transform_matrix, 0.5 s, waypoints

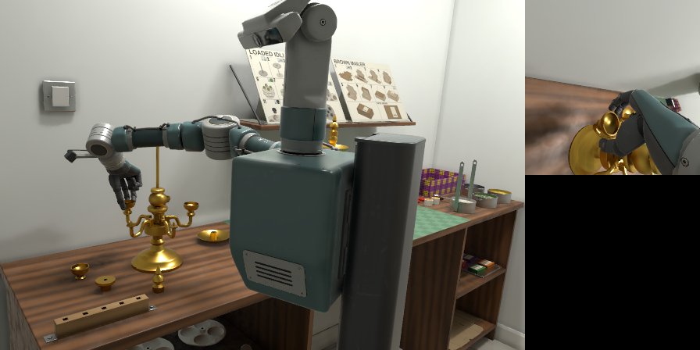R 707 -224 176, -21 -10 -97, 51 -86 -2, 57, tips 15 11 124, 24 83 125, 6 83 125, -10 40 61, -22 40 55. Base. Camera -235 632 534, 48 -85 -21, -86 -50 5
matrix: 0.833 0.511 -0.211 0.707 0.501 -0.859 -0.103 -0.224 -0.234 -0.020 -0.972 0.176; gripper: 0.057; thumb: 0.015 0.011 0.124; index: 0.024 0.083 0.125; middle: 0.006 0.083 0.125; ring: -0.010 0.040 0.061; little: -0.022 0.040 0.055
base: 0.000 0.000 0.000

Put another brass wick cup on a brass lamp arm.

matrix: 0.833 0.511 -0.211 0.709 0.501 -0.859 -0.103 -0.224 -0.234 -0.020 -0.972 0.184; gripper: 0.058; thumb: 0.015 0.010 0.124; index: 0.023 0.084 0.125; ring: -0.010 0.040 0.065; little: -0.021 0.039 0.059
base: 0.000 0.000 0.001
